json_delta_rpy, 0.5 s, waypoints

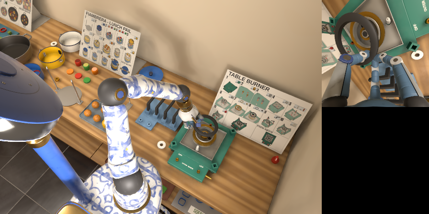R 484 -56 1009, 16 -23 -96, -48 83 -28, 2, tips 0 -21 147, 3 1 141, -4 1 143. Base. Camera -162 -278 2079, 49 31 -81, 54 -84 1

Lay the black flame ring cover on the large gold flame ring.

{"arm": {"position": {"x": -12.6, "y": -7.6, "z": -26.8}, "rotation": {"roll": -1.7, "pitch": -1.2, "yaw": -2.2}, "grip": 0.13, "thumb": {"thumb_x": 0.0, "thumb_y": 37.1, "thumb_z": -26.0}, "index": {"index_x": -4.3, "index_y": -17.0, "index_z": -7.3}, "middle": {"middle_x": 13.2, "middle_y": -19.5, "middle_z": -14.8}}, "base": {"forward": 0.0, "left": 0.1, "turn_left": 0.0}}
